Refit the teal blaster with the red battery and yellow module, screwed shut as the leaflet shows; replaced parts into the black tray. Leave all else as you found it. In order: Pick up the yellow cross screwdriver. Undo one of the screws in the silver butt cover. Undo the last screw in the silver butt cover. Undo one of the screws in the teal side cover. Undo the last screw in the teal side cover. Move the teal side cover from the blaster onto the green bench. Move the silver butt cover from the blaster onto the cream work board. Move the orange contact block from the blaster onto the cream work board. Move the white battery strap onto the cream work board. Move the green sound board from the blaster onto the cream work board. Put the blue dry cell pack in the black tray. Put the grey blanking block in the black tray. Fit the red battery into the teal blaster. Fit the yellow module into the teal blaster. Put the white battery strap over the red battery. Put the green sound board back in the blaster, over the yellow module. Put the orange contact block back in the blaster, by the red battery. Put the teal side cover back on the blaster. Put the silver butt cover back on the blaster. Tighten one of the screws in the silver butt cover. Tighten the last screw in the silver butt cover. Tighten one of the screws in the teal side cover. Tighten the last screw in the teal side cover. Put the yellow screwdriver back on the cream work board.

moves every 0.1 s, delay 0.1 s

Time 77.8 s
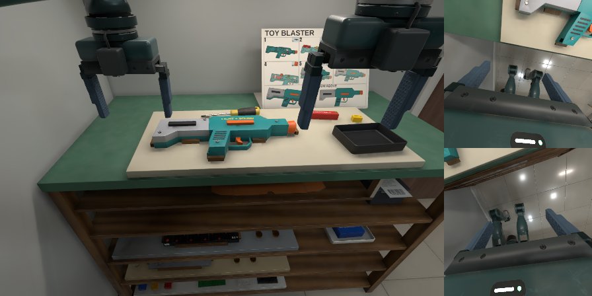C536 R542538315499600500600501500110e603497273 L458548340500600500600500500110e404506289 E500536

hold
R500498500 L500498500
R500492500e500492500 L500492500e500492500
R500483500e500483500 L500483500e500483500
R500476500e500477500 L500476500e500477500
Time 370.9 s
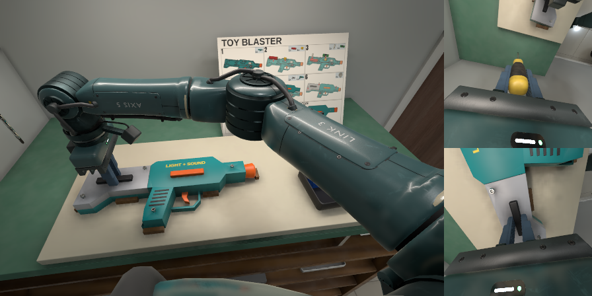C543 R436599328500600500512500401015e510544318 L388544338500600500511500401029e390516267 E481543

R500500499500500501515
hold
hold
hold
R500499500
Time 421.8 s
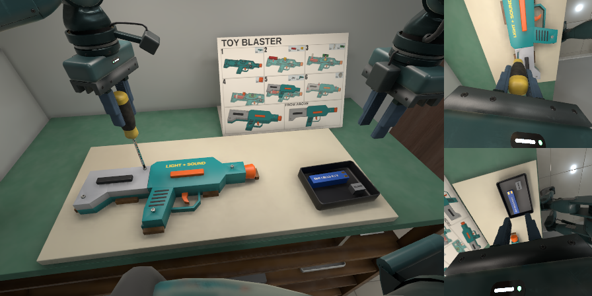C543 R568563328499600500512500401030e621538284 L451563336500600499453500412029e403521279 E481543

L501502500500561500500
L501502500500561500500
L501502500500557500500e500504501
L500502500500537500500
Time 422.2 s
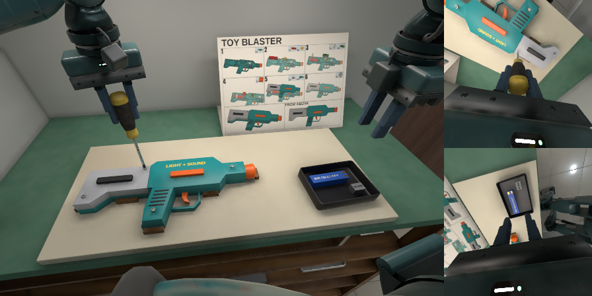C543 R568563328499600500512500401030e621538284 L451563336500600500405500470029e403522280 E481543

hold
hold
hold
L500499500
L500496500500496500500
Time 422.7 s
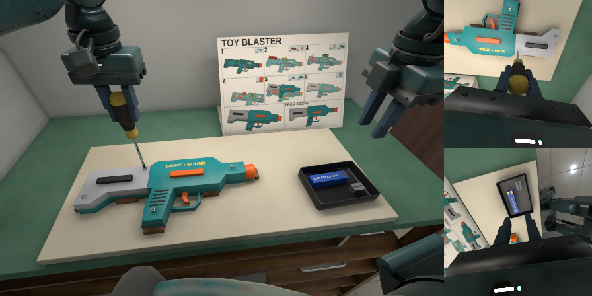C543 R568563328499600500512500401030e621538284 L451563336500600500400500502029e403522280 E481543

L500496500500476500500
L499497500500453500500
L499499500499442500500e500494498
L499500500499440500500
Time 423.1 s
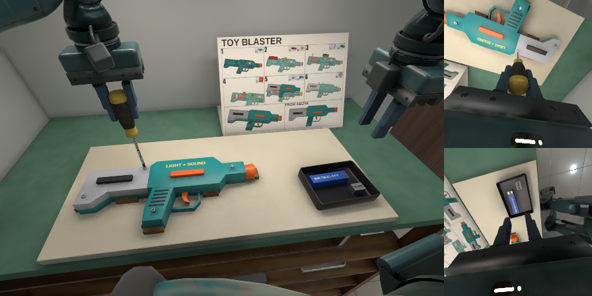C543 R568563328499600500512500401030e621538284 L451562336500600500409500458029e404521279 E481543

L499500500500440500500
L499500500500441500500e499494497
L499499500500440500500
L500499499500440500500
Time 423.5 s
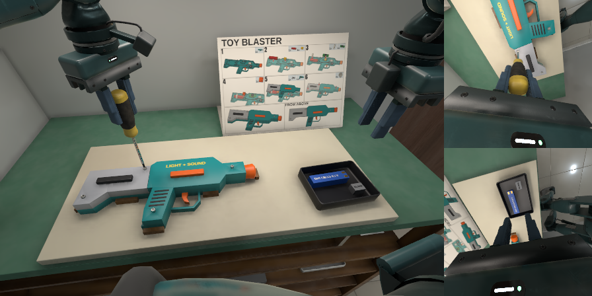C543 R568563328499600500512500401030e621538284 L451562336501600499473500404029e403518278 E481543

L500500499500439500500e499493497
L500500499500440500500
L500499499499440500500e501491497
L501500499499440499500
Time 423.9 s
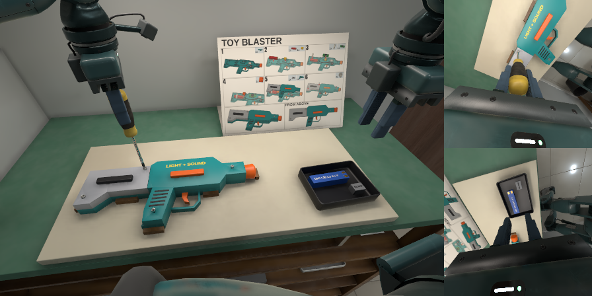C543 R568563328499600500512500401030e621538284 L451562336500600500557500418029e403516277 E481543

L501499499500440500500e501491497
L500499499500440500500
L501499499500440500500e502491497
L501500500500440500500
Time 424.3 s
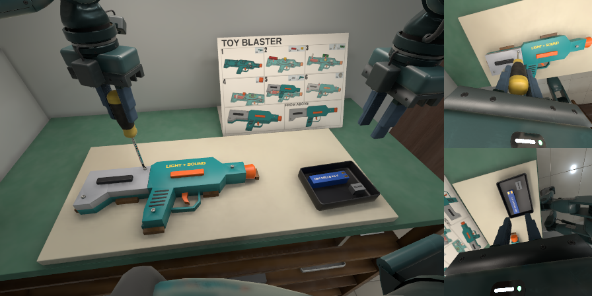C543 R568563328499600500512500401030e621538284 L451562335500600500598500480029e404513276 E481543

L501500500500440500500e504489497
L501499500500440499500
L501499500500440499500e505488497
L501500501500440500500
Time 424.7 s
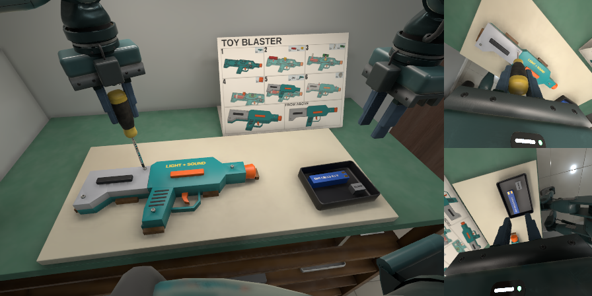C543 R568563328499600500512500401030e621538284 L451562335500600500571499571029e406508275 E481543

L501500501500440500500
L500500501500444500500e506491498
L500503501500464500500
L500505500500490500500
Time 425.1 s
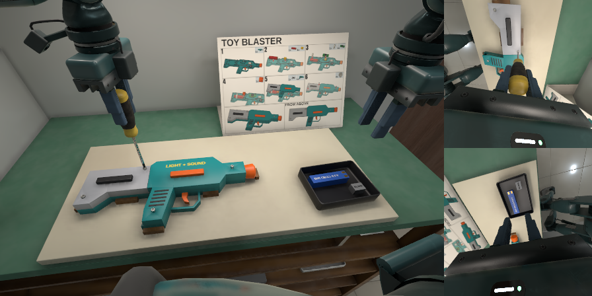C543 R568563328499600500512500401030e621538284 L452562336500600500496500600029e408504274 E481543

L500505499500517500500
L499502499500538500500
L499502499500552500500e494509502
L499502500500558500500
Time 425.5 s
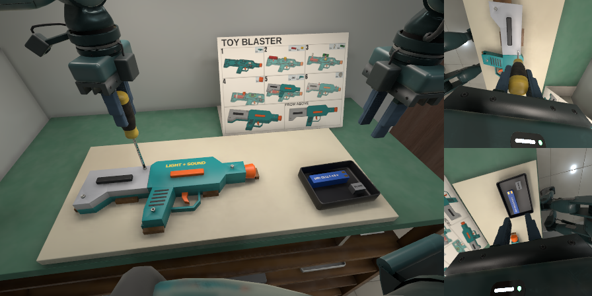C543 R568563328499600500512500401030e621538284 L452563336500600500519500598029e407506275 E481543

L499502500500561500500
L499502500500562500500e496509502
L498502500500562500500
L499502500500562500500
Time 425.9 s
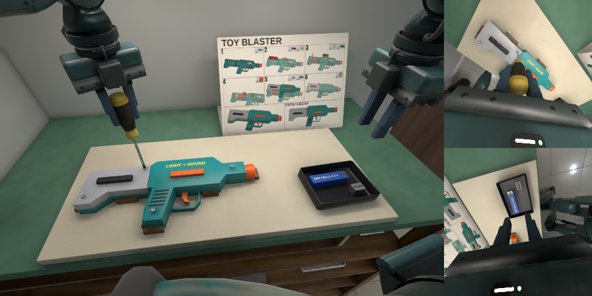C543 R568563328499600500512500401030e621538284 L451563335501600500592499539029e404511276 E481543

L499502500500562501500e497510503
L499502500500561500500
L498502501500562500500e498509502
L498502501500562500500
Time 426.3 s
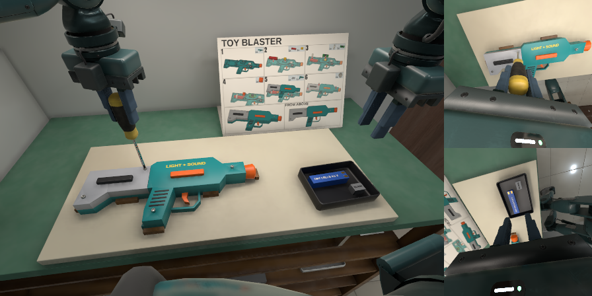C543 R568563328499600500512500401030e621538284 L451564336501600500588499453029e403515277 E481543

L499502501500562501500e500508503
L500503501500561501500
L500503501500561501500e500507502
L500503501500562500500
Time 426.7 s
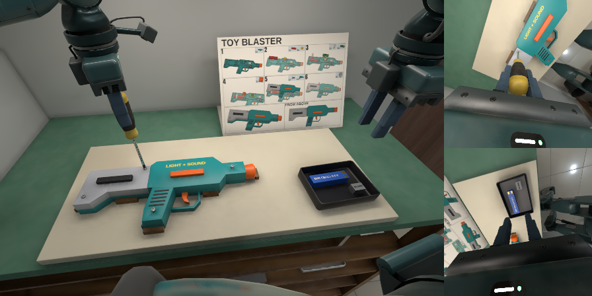C543 R568563328499600500512500401030e621538284 L451563336501600500530499405029e403518278 E481543

L500503501500562500500e500506502
L500503501500562500500
L500503501500562500500
L501503501500562500500e500506501
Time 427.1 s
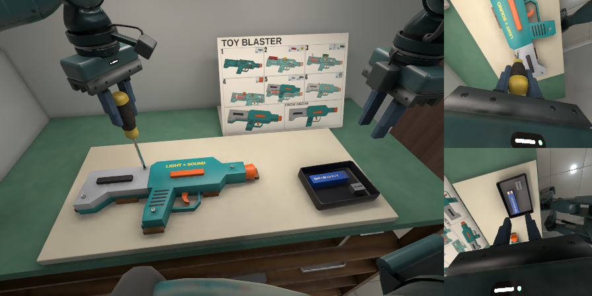C543 R568563328499600500512500401030e621538284 L451564336501600499445500417029e403520279 E481543

L501503500500562500500
L501503500500558500500
L500503500500538500500
hold
